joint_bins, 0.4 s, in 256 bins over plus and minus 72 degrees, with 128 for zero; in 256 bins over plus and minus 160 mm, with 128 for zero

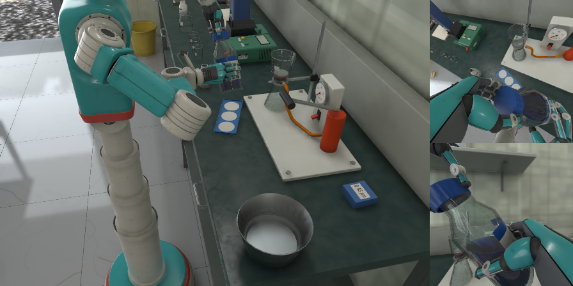R joints 61 40 -102 132 142 85 -29, 335 -14 265, 67 65 -37, 74 -51 44, 59, tips 9 -6 82, 13 63 84, 2 63 83, -8 62 81, -20 61 72. L joints 136 29 -121 113 107 -68 149, 329 43 337, 8 -56 -83, -37 -79 50, 39, tips 10 -6 82, 14 -55 83, 2 -55 83, -9 -50 80, -18 -50 72. Torso joints 514. Camera 129 -867 741, 15 75 -65, 98 -20 0

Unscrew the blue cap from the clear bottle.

128 128 128 128 128 128 128 176 128 128 128 128 128 128 128 128 128 127 127 128 129 128 127 128 127 128 127 128 128 128 96 128 128 128 128 128 128 128 128 128 128 128 128 128 128 128 128
